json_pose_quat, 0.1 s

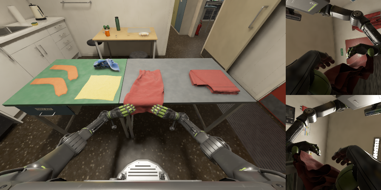R 474 -83 767, 56 83 8, -63 36 69, 70, tips 15 4 125, 21 89 126, 4 89 125, -13 89 121, -27 89 109. L 482 79 766, 55 -83 7, 64 37 -67, 81, tips 15 2 124, 21 -95 126, 4 -95 126, -13 -95 122, -28 -95 107. Base. Head 0 48. Camera 101 0 1328, 67 0 -74, 0 -100 0
{"right": {"position": [0.474, -0.083, 0.767], "rotation": [0.475, -0.073, 0.675, 0.560], "gripper": 0.070, "thumb": [0.015, 0.004, 0.125], "index": [0.021, 0.089, 0.126], "middle": [0.004, 0.089, 0.125], "ring": [-0.013, 0.089, 0.121], "little": [-0.027, 0.089, 0.109]}, "left": {"position": [0.482, 0.079, 0.766], "rotation": [0.475, 0.083, 0.676, -0.557], "gripper": 0.081, "thumb": [0.015, 0.002, 0.124], "index": [0.021, -0.095, 0.126], "middle": [0.004, -0.095, 0.126], "ring": [-0.013, -0.095, 0.122], "little": [-0.028, -0.095, 0.107]}, "base": [0.000, 0.000, 0.000], "head": [0.000, 0.836]}

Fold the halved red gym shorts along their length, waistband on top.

{"right": {"index": [0.021, 0.089, 0.125], "little": [-0.027, 0.092, 0.108]}, "left": {"position": [0.484, 0.072, 0.767], "rotation": [0.476, 0.083, 0.676, -0.557], "gripper": 0.084, "thumb": [0.015, 0.003, 0.124], "index": [0.021, -0.097, 0.125], "middle": [0.004, -0.097, 0.126], "ring": [-0.013, -0.097, 0.121], "little": [-0.028, -0.097, 0.106]}}
